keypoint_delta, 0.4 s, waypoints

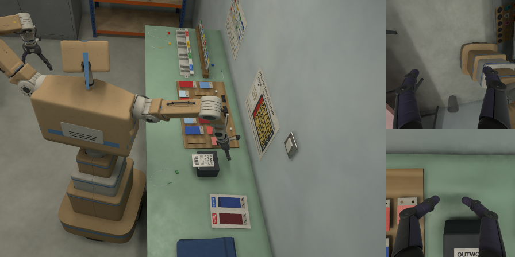R 417 1448 965, 43 90 2, 6 -1 -100, 45, tips 0 -31 146, 0 31 147. L -661 1293 1328, 0 100 0, 99 0 -16, 126, tips 0 75 146, 0 -74 147. Base. Camera 1528, 12 79 60, 99 -15 0

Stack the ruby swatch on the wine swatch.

R465502643508496500511496510t500500500i500500500 L500500500500500500500501500 B500500500
